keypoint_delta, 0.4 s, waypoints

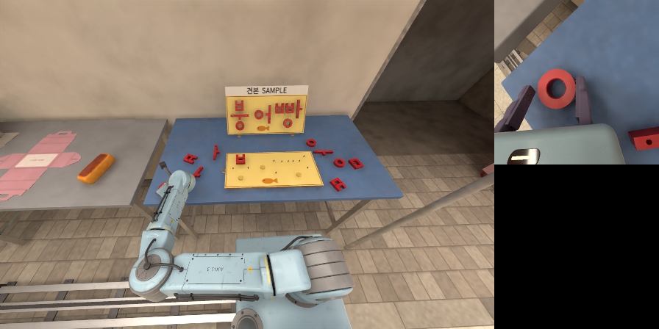R -386 695 437, -64 66 40, 52 0 85, 65. Camera 1517, 0 78 62, 100 0 0

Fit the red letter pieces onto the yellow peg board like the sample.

R500503499499501500499500500
